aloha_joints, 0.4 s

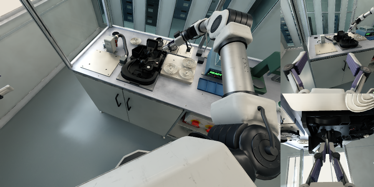R joints 107 35 50 42 -61 -106, 706 -462 979, 40 59 -70, -78 62 8, 7. L joints 131 47 90 64 -67 34, 617 360 1129, 51 -86 -7, -86 -50 -6, 96. Torso joints 718. Camera 121 -27 1516, 49 -21 -85, -39 -92 0
[2.278, 0.826, 1.573, 1.121, -1.178, 0.589, 1.00, 1.869, 0.608, 0.870, 0.735, -1.068, -1.856, 0.07, 0.718]

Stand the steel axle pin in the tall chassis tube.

[2.278, 0.826, 1.573, 1.120, -1.179, 0.589, 1.00, 1.815, 0.588, 0.801, 0.785, -1.091, -1.951, 0.00, 0.718]
